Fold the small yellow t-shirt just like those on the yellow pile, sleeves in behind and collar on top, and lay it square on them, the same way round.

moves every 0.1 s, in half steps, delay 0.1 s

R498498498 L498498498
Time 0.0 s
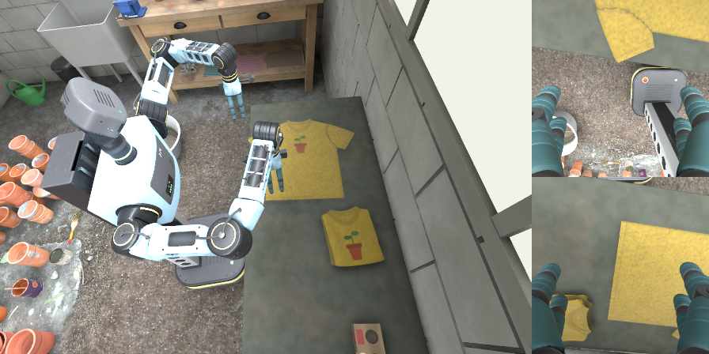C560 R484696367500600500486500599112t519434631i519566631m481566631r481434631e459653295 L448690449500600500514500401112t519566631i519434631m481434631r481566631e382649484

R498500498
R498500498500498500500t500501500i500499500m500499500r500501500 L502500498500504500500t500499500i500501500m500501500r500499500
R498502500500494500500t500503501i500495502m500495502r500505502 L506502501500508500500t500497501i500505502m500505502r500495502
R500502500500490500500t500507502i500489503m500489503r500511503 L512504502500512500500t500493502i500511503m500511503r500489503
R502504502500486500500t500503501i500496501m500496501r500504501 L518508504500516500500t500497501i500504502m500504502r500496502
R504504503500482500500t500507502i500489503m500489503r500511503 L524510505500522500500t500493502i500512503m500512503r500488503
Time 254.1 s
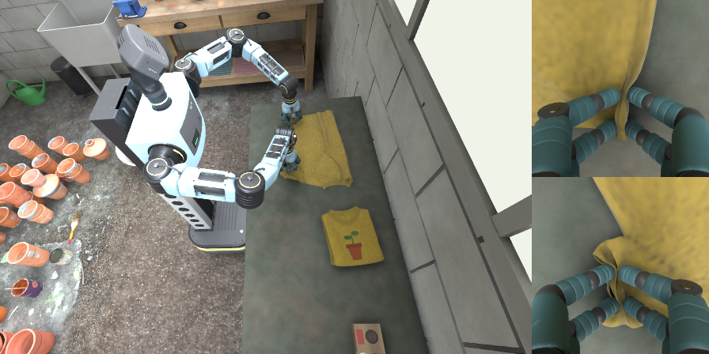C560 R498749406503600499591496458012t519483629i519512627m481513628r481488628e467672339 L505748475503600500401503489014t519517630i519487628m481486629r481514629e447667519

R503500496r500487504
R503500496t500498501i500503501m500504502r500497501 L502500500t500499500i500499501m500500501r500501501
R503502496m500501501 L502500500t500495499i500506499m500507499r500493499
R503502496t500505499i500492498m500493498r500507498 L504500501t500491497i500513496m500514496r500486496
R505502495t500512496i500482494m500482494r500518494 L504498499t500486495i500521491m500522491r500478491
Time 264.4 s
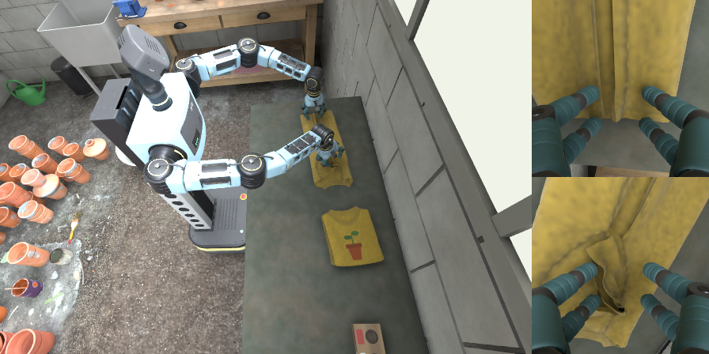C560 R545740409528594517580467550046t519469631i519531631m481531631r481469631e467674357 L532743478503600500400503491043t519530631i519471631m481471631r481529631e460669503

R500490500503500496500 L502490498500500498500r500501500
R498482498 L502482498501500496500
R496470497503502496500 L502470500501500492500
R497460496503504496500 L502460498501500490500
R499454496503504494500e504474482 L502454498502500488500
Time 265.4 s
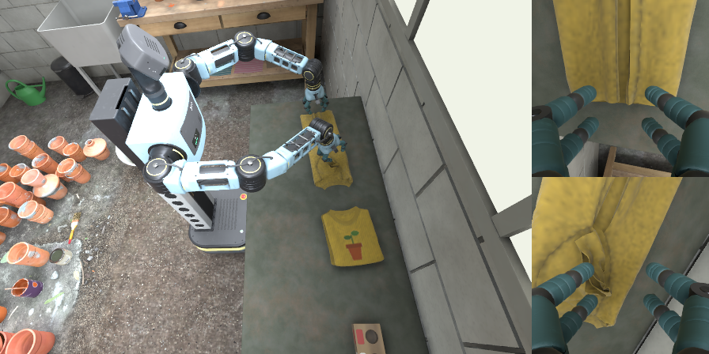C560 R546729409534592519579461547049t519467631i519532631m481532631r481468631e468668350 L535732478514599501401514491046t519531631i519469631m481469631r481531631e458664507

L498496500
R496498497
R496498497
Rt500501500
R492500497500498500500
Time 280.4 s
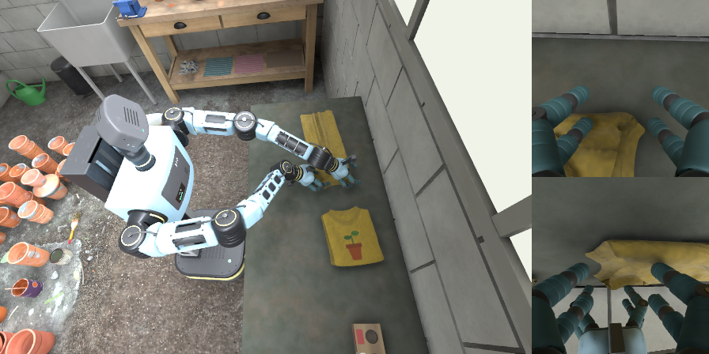C560 R532742384573565518479496598059t519463631i519537631m481538631r481463631e450683313 L564742385569572504504502400059t519538631i519463631m481463631r481537631e458689417

R498516500 L496516499
R496512497e499502506 L496512499
R496510497 L494510499
R496506497 L494506499
R496506499 L494504501
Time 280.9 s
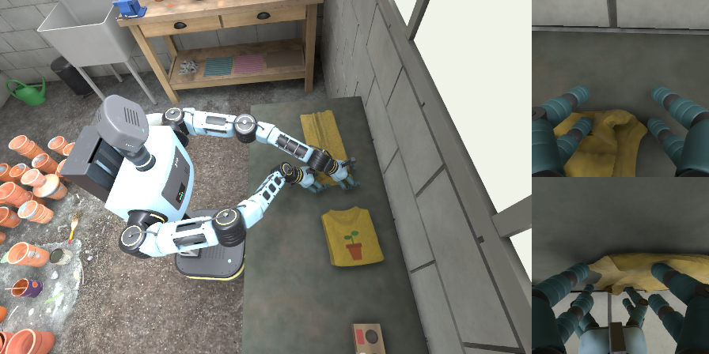C560 R532745384574565518479496598059t519463631i519538631m481538631r481463631e450683314 L564745385569572504504502400059t519538631i519463631m481463631r481537631e457691416

hold
R498502500
Lm500499500
Rt500499501
hold
Rt500501500i500498500m500498500r500502500 Lt500499500i500502500m500501500r500498500
Rt500505500i500493500m500493500r500507500 L498500502t500495500i500507500m500507500r500493500
R500502502t500509499i500487499m500487499r500513499 L497500504t500497500i500503500m500503500r500497500
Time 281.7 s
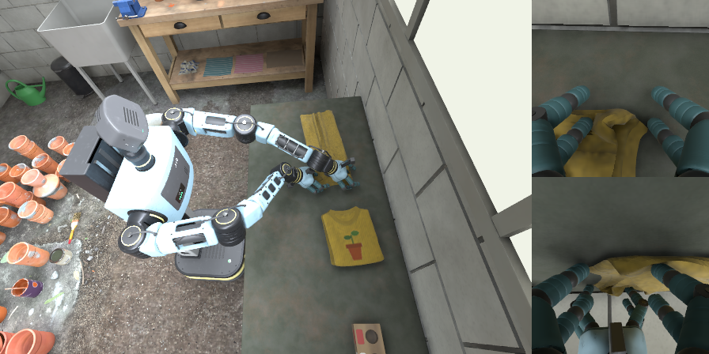C560 R531745384574565518480496598058t519463631i519537631m481536631r481464631e450684315 L564745385569572504504502400056t519537631i519464631m481464631r481536631e457691416

R497500504t500516498i500477496m500477496r500523496 Lt500494499i500510499m500510499r500490499
R497500506t500516497i500477495m500478495r500522495 L495500505t500498500i500501500m500503500r500499500
R497500504t500497501i500504501m500506501r500494501 Lt500495500i500507500m500507500r500493500
R497500504t500493501m500512502r500488502 L496500503t500498501i500500501m500502501r500500501
R497500504t500492502i500517503m500514503 L497500506t500496500i500506500m500506500r500494500
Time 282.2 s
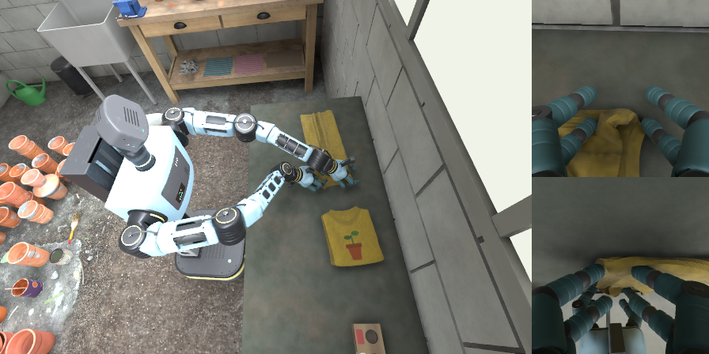C560 R531745385574565518479496598035t518473630i519524630m481524630r481476630e450684315 L563745386569572504504502400043t519530631i519471631m481468631r481529631e458691417

R497500504t500498501i500511502m500504501r500495501 L497500506t500498500i500500501m500503500r500499500
R497500504 L497502506t500496499i500506499m500506499r500494499
R497500506i500503500m500500501 L497502506t500498500i500501500m500504500r500499500
R497502506t500508498i500487497m500488497r500513497 L497502506t500497500i500506499m500505500r500495499
R497502506t500518495i500472492m500475492r500526492 L497500506i500501500r500499500
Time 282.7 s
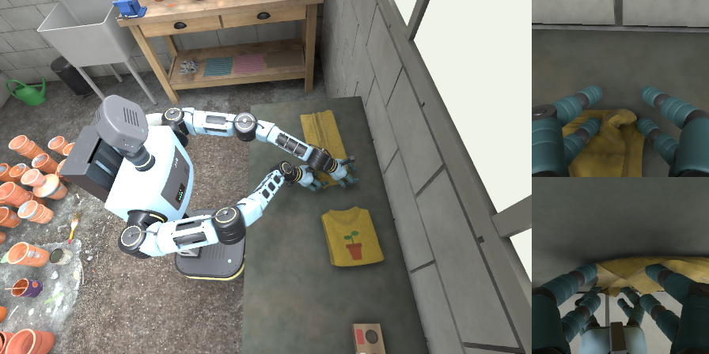C560 R531745386574565518480496598044t518471631i519531631m481528631r481472631e450684316 L563745388569572504504502400036t519527631i519475631m481472631r481526631e458691418

R497502506t500528490i500459482m500461482r500539482 L497500506t500497499i500506499m500505499r500494499
R497500504t500525490i500462481m500465482r500534482 Lt500491498i500513497m500513497r500486497
R497498504t500515495i500478490m500481491r500519491 L496502503t500498500i500503500m500503500r500497500
R497498504t500509498i500487496m500488496r500511496 L496500503t500492498i500511497m500513497r500489497
R497498504t500505500i500493499m500494499r500506499 L495500505t500501501i500499501m500500501r500501501
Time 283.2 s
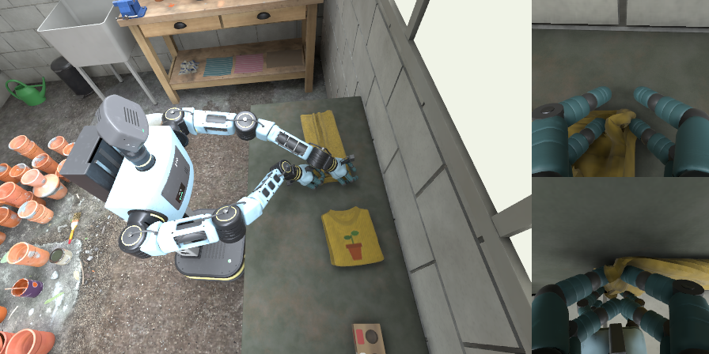C560 R531745387573565518479496598002t518489627i519507626m481505625r481495625e449685317 L563745389569572504504502400021t519521630i519483629m481478630r481517629e458690420

R497500504t500498503i500504503m500505504r500495504 Lt500494499i500509498m500510498r500491498
R497500504t500493503i500511504m500513505r500487505 L497502506t500501502i500495502m500501502r500504502
R497500506t500494503i500511505m500511505r500489505 Lt500497500i500504500m500505500r500496500
R497500506t501494502i500511504 L496502503t500500501i500495502m500501501r500504502
R497500506t501498501i500506503m500502501r500498501 L497502506t500496499i500506499m500505499r500494499
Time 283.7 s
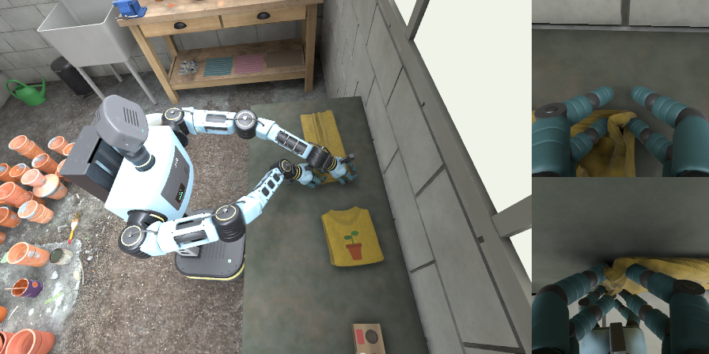C560 R531745388574565518479496598015t518483631i519514630m481516631r481484631e449685318 L563745390569572504504502400014t519517630i519487630m481483630r481515630e458690421

R497502506t500505499i500495499m500492498r500508498 L497502506t500498501i500498501m500502501r500500501
Rt500511496i500485494m500483493r500517493 L497502506t500496499i500508498m500507498r500492497e498498502
R497502506t500519492i500475487m500473486r500527487 L497502506t500498501i500499501m500501501r500499501e498498502
R497502504t500522489i500469481m500470481r500530482 L497502506t500496498i500507498m500507498r500491497e498496500
R497500504t500518491i500474484m500476485r500524485 L497502506t500488495i500518492m500519492r500480491
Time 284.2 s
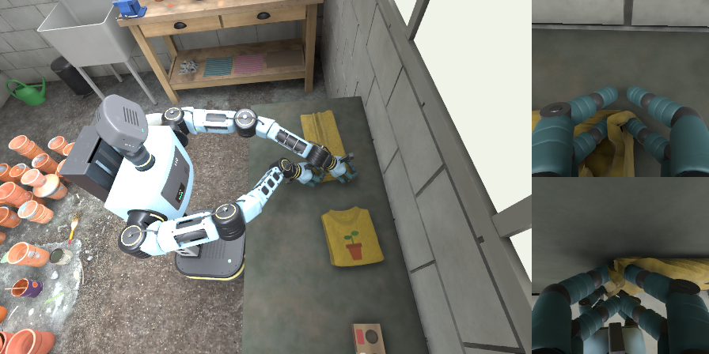C560 R530745390574565518479496598002t519489629i519508628m481505627r481495627e449685320 L563745391569572504504502400008t519513630i519489630m481486630r481514630e458690422

R497500504t500520489i500470480m500473481r500527482 L497502506t500497501i500501502m500502502r500496501
R497500504t500523487i500468477m500470478r500529478 L497502506m500495502r500503502
R497500506i500467476m500469477r500530478 L497502506t500502501i500498501m500500501r500499500
R497502506t500524486r500530477 Lt500490495i500516492m500516493r500481491
L499504508t500496500i500504500m500501501r500495500
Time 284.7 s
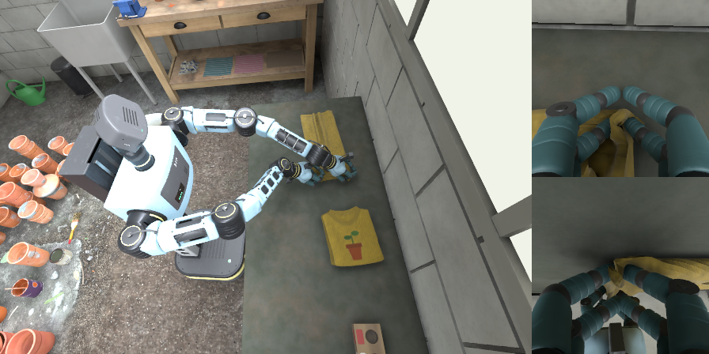C560 R530745391574565518479496598002t519490628i519507628m481505627r481495627e449685321 L563745392569572504504502400000t519509629i519495629m481491629r481510630e458689423

R497500504m500469476 L497502506t500499502i500501502m500496502r500502501
Lt500499502i500501502m500495502
Ri500467475 Lt500496501i500504501
Lt500494500i500505500
Lt500493499i500505499
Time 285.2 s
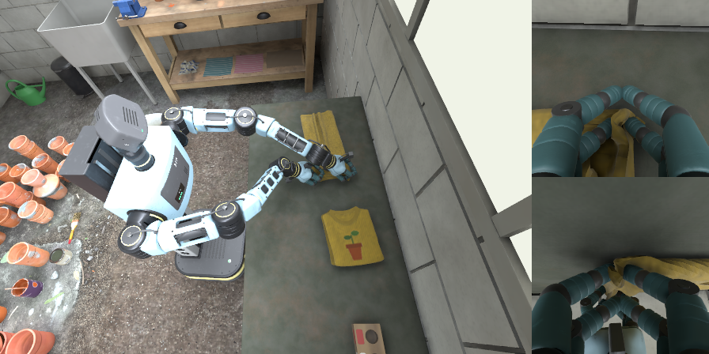C560 R530745391574565518479496598002t519490628i519507628m481505627r481495627e449685321 L563745392569572504504502400000t519507633i519494633m481490629r481513631e458689424

Lt500491496i500512494m500506498r500490496
Lt500481489i500529482m500522489r500473486
Lt500472480i500541467m500534476r500461473
Lt500470478i500543462m500536472r500460469
Lt500471479m500536473
Lr500461470
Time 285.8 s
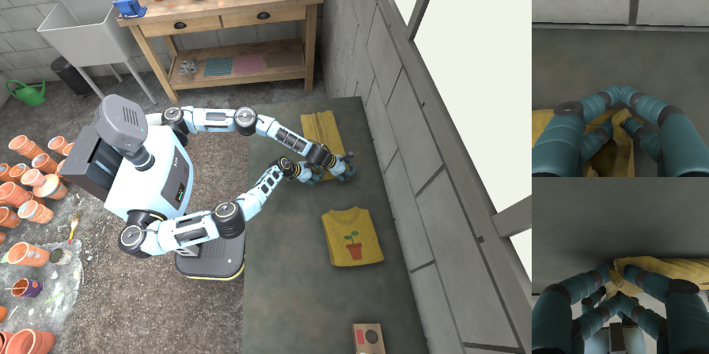C560 R530745391573565518479496598002t519490628i519507628m481505627r481495627e449685321 L563745392569572504504502400000t519504631i519495632m481493629r481510630e458689424

R498498500 L498500500t500472480
R498496498 L498498500m500535473
R499490496 L498492498
R499486494502500500500 L498486498498500498500
R497478492t500519490i500472482m500475483r500525483 L497476496
R497472490504500501500t500514494i500480489m500482490r500517490 L497470496
R498466488504500501500t500509497i500486494m500488495r500511495 L495464493498500500500
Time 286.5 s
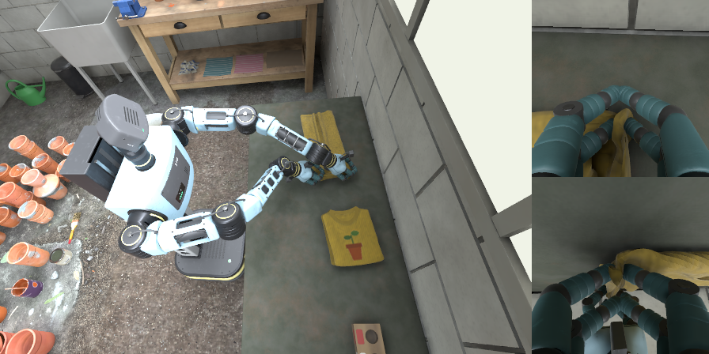C560 R530742390573565519479495598002t519490629i519508628m481505628r481495627e449683318 L563742392569572503504501400000t519504631i519495632m481493629r481510630e458687425

R498464488506500501500m500488494 L495462491496500499500
R500462488506500501500t500510496i500485493r500512494 L497460492
R499460490m500487493 L497462492
R500460488504500501500i500484492r500513493 L497462494498500500500
R498462488504500501500 L495462493498500500500
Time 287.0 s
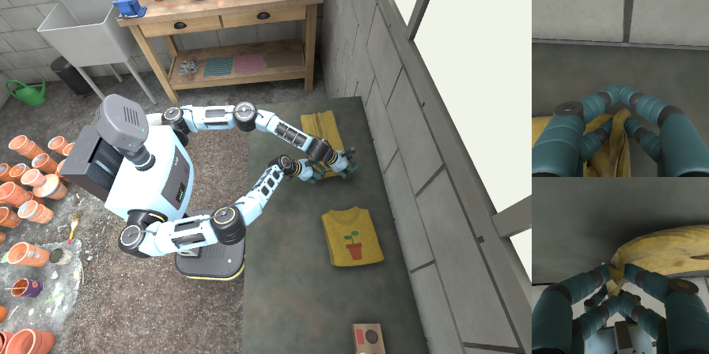C560 R530734388573565521479492597002t519489629i519508629m481505628r481494628e450679314 L563735390569572502504499400000t519504631i519495632m481493629r481510630e458684426

R498462488506500501500 L497460492
R500462488 L497460492498500500500
R499462490504500501500 L497460492496500499500
R499460490504500501500e498478488 L497460494
R497460492504500503500 L497462496
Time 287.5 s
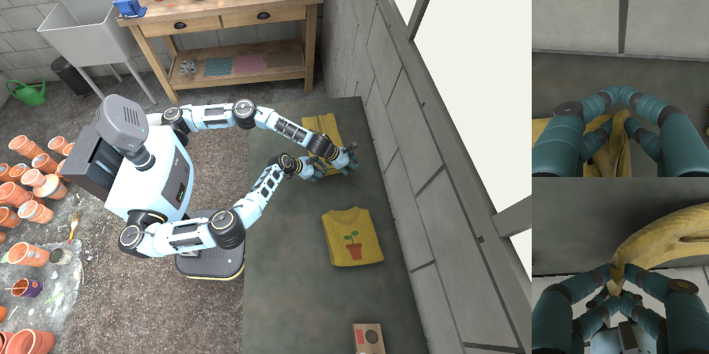C560 R531726386573565523479488597002t519489629i519508629m481505628r481494628e450675310 L563726389570572500504497400000t519504631i519495632m481493629r481510630e458681426

R497462490504500503500 L497462496498500500500
R499464490504500501500 L497462494
R499466492504500501500 L497464494498500500500e497484492
R499470494 L497470496498500500500e499482490
R499474496502500500500 L497476496e497488492
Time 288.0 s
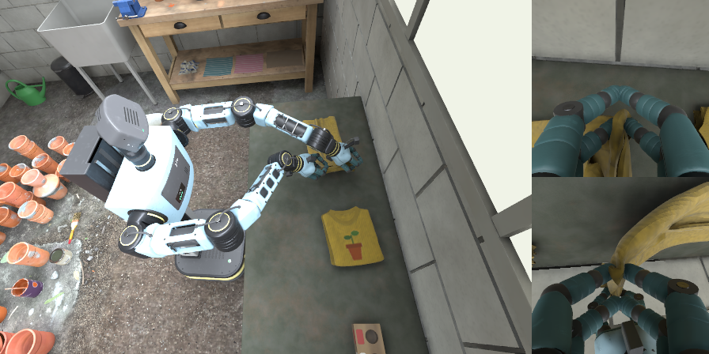C560 R531719384572565525480485597002t519489629i519508629m481505628r481494628e449671307 L564719388569572499504496400000t519504631i519495632m481493629r481510630e458677426

R497484496502500500500 L496482497
R499488496
L496494499
hold
R496498499
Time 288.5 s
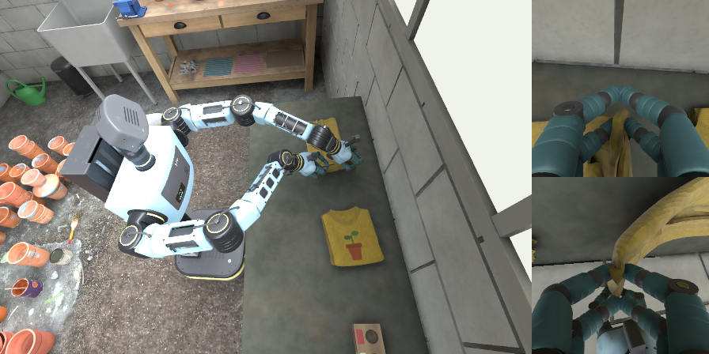C560 R531716384572565525480485597002t519489629i519508629m481505628r481494628e449670306 L564717387570572499504495400000t519504631i519495632m481493629r481510630e458676426

hold
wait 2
B501494500
B503484500
L497498496500500500500 B506472500
B508462500
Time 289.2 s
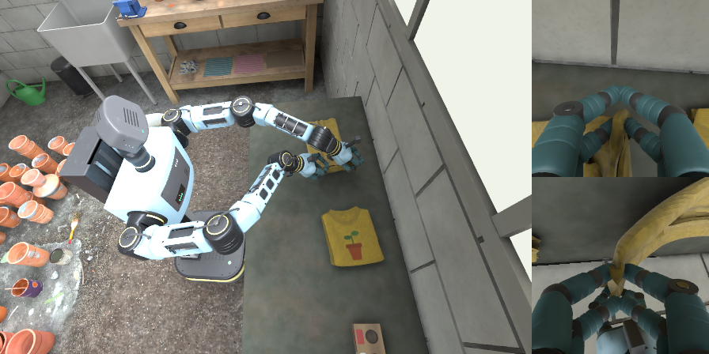C560 R531716379572565525480485597002t519489629i519508629m481505628r481494628e450670300 L564717382570572499504495400000t519504631i519495632m481493629r481510630e459676419

L497498492 B509452500
B511444501
B512439501
B513435500
B513433500
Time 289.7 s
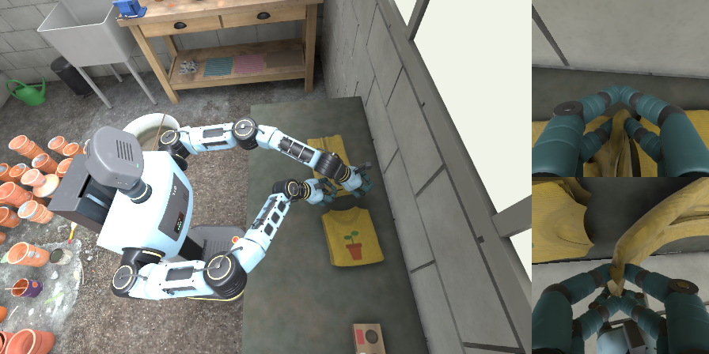C560 R535716348572565525479485597002t519489629i519508629m481505628r481494628e454670270 L568717352569572499504495400000t519504631i519495632m481493629r481510630e463676390

B513434500
B512437501
B511441500
B510447500
B509456500
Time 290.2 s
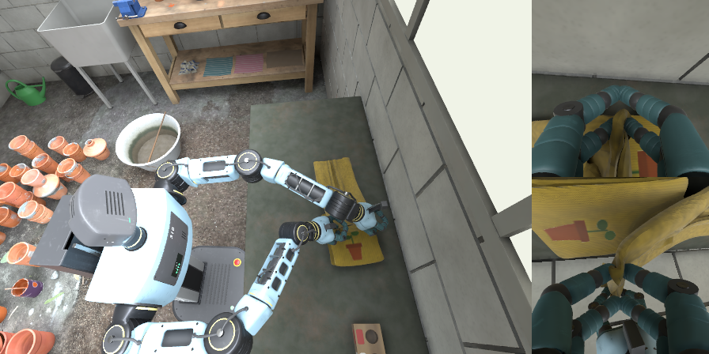C560 R539716315572565526479484597002t519489629i519508629m481505628r481494628e458670238 L572717319569572499504495400000t519504631i519495632m481493629r481510630e467676357

B507465501
B505476500
B502488500
hold
hold
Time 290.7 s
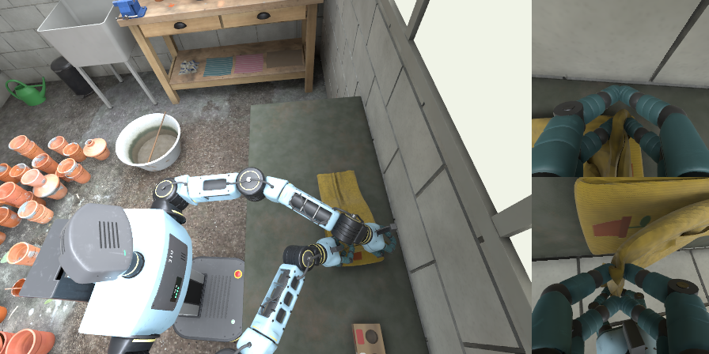C560 R541716304572565526479484597002t519489629i519508629m481505628r481494628e460670227 L574717308569572500504495400000t519504631i519495632m481493629r481510630e468676346

hold
hold
hold
hold
hold
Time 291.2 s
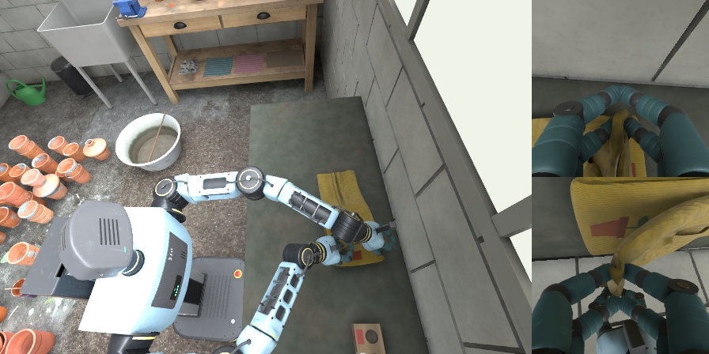C560 R541716305572565526479485597002t519489629i519508629m481505628r481494628e460670227 L574717308569572499504495400000t519504631i519495632m481493629r481510630e468676346

hold
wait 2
R497496496 L494496499
R497494494 L494494499
R495492489 L494492499
R495494489 L494492499
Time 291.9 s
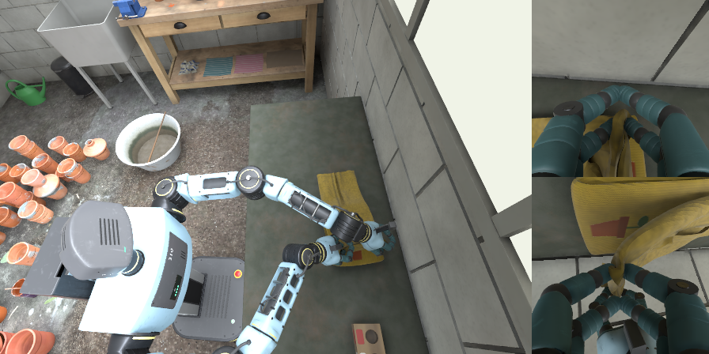C560 R541716304572565526479485597002t519489629i519508629m481505628r481494628e460670226 L573716308569572499504495400000t519504631i519495632m481493629r481510630e468676347

hold
R497496496
hold
hold
hold
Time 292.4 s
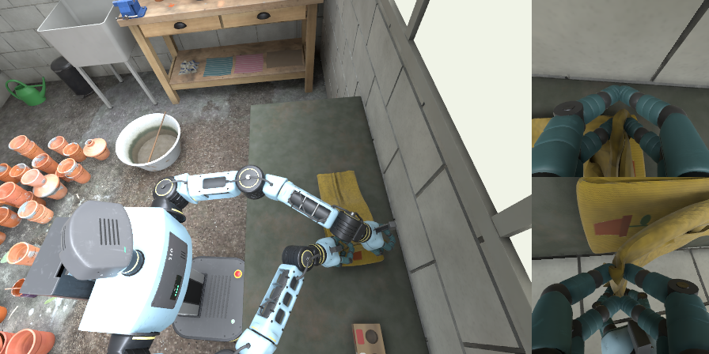C560 R541715303572565526479485597002t519489629i519508629m481505628r481494628e460670225 L573716308569572499504495400000t519504631i519495632m481493629r481510630e468675347

hold
B500499500
B501492500
B503479500
B506464500
B508451500
